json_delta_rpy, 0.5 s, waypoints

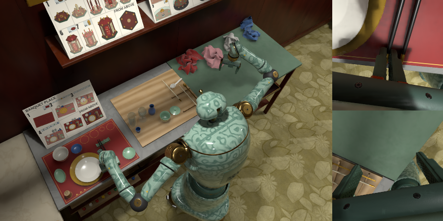R 413 -416 233, 2 0 -100, -76 -66 -1, 99. L 334 548 23, 6 -1 -100, -11 -99 0, 6. Base. Camera -305 665 1627, 42 -33 -84, -58 -81 3

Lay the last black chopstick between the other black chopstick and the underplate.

{"right": {"position": {"x": 0.2, "y": 0.0, "z": -0.1}}, "left": {"position": {"x": 0.2, "y": 0.7, "z": -5.5}, "rotation": {"roll": 0.2, "pitch": 0.4, "yaw": 0.0}, "grip": 0.19}}
